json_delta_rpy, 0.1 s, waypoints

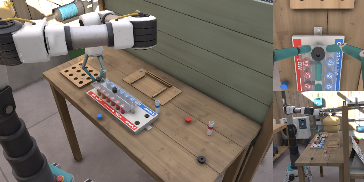R 415 -187 90, 0 0 -100, 64 -77 0, 36, tips 0 -24 199, 21 13 199, -21 12 200. Base. Camera -363 -825 814, 68 37 -64, 45 -89 -4

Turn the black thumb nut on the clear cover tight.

{"arm": {"position": {"x": 0.3, "y": -0.2, "z": 0.9}, "rotation": {"roll": 0.1, "pitch": 0.0, "yaw": 51.3}, "grip": 0.20, "thumb": {"thumb_x": 0.0, "thumb_y": 0.5, "thumb_z": -0.4}, "index": {"index_x": 0.0, "index_y": 0.1, "index_z": -0.1}, "middle": {"middle_x": 0.1, "middle_y": -0.1, "middle_z": 0.1}}, "base": {"forward": -0.4, "left": 1.0, "turn_left": 0.0}}
